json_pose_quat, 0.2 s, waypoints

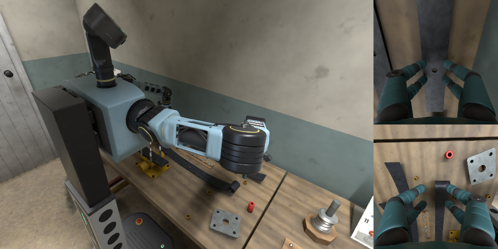R 362 -432 158, 0 0 -100, -100 0 0, 38, tips 19 -27 131, 19 27 131, -19 27 131, -19 -27 131. L 590 286 19, 0 0 -100, 100 0 0, 30, tips 19 21 131, 19 -25 131, -19 -25 131, -19 21 131. Base. Camera -244 -630 740, 64 56 -52, 66 -75 2
{"right": {"position": [0.362, -0.432, 0.158], "rotation": [0.000, -0.706, 0.708, -0.001], "gripper": 0.038, "thumb": [0.019, -0.027, 0.131], "index": [0.019, 0.027, 0.131], "middle": [-0.019, 0.027, 0.131], "ring": [-0.019, -0.027, 0.131]}, "left": {"position": [0.590, 0.286, 0.019], "rotation": [0.001, -0.706, -0.708, 0.001], "gripper": 0.030, "thumb": [0.019, 0.021, 0.131], "index": [0.019, -0.025, 0.131], "middle": [-0.019, -0.025, 0.131], "ring": [-0.019, 0.021, 0.131]}, "base": [0.000, 0.000, 0.000]}

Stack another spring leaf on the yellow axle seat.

{"right": {"position": [0.362, -0.431, 0.177], "rotation": [0.001, -0.705, 0.709, -0.001]}, "left": {"position": [0.590, 0.286, 0.038], "rotation": [0.001, -0.703, -0.711, 0.001], "gripper": 0.016, "thumb": [0.019, -0.008, 0.116], "index": [0.019, 0.018, 0.107], "middle": [-0.019, 0.018, 0.107], "ring": [-0.019, -0.020, 0.106]}}
